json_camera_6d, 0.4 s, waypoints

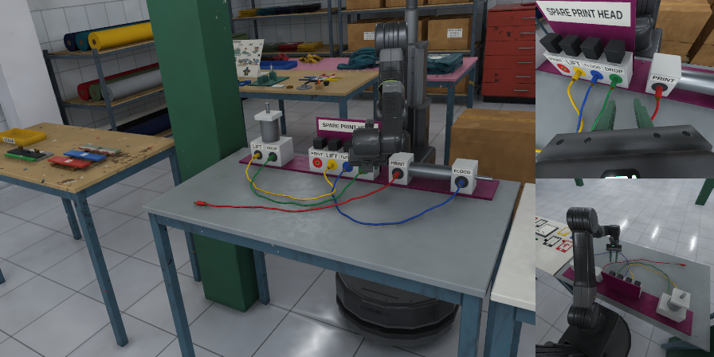R 324 -40 1456, 25 27 93, 97 -1 -26, 32. Base. Camera 684, -11 -91 -40
{"arm": {"position": [0.324, -0.040, 1.456], "rotation": [0.063, -0.964, 0.260, 0.966, -0.006, -0.258], "gripper": 0.032}, "base": [0.000, 0.000, 0.000]}

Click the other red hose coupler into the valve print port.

{"arm": {"position": [0.172, -0.039, 1.460], "rotation": [-0.208, -0.939, 0.273, 0.975, -0.176, 0.135], "gripper": 0.032}, "base": [0.000, 0.000, 0.000]}
